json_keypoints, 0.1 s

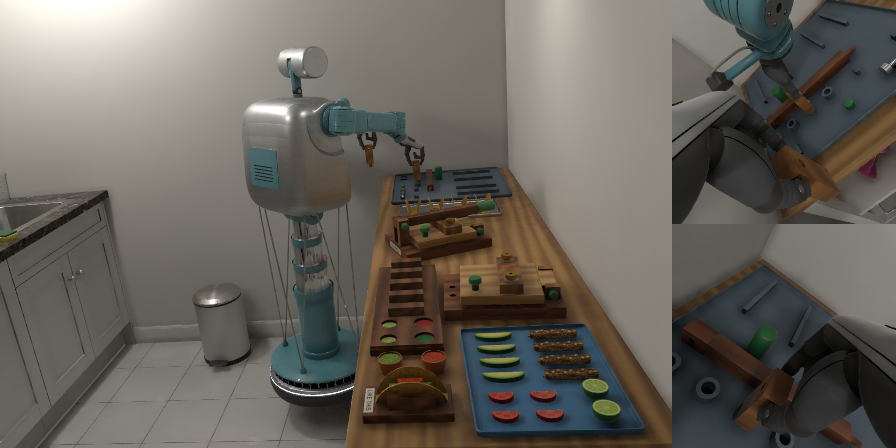R 633 -54 101, 13 11 -99, 66 -75 0, 17, tips 15 24 124, 15 68 126, 7 44 69. L 520 129 187, 0 0 -100, -66 75 0, 17, tips 15 -25 124, 15 -68 125, 7 -45 63. Base. Camera -1387 -1856 734, 61 73 -31, 74 -66 -11
{"right": {"points": [617.0, -67.1, 219.7, 620.5, -40.1, 101.4, 644.6, -67.5, 101.5], "thumb": [14.7, 24.4, 124.4], "index": [14.7, 67.6, 125.5], "middle": [6.6, 44.2, 68.5]}, "left": {"points": [519.8, 129.7, 307.4, 507.7, 143.1, 187.3, 531.7, 115.5, 187.4], "thumb": [15.3, -25.0, 124.3], "index": [15.2, -68.2, 125.1], "middle": [6.6, -44.8, 62.9]}, "base": [0.0, 0.0, 0.000]}

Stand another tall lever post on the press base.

{"right": {"points": [617.0, -67.1, 226.2, 625.4, -45.6, 107.9, 639.7, -61.9, 108.0], "thumb": [16.5, 43.8, 119.4], "index": [17.6, 49.7, 120.1], "middle": [6.6, 44.2, 65.9]}, "left": {"points": [519.8, 129.7, 312.8, 512.8, 137.3, 192.8, 526.6, 121.3, 192.9], "thumb": [16.5, -42.7, 120.0], "index": [17.7, -50.4, 120.1], "middle": [6.6, -44.3, 63.5]}}
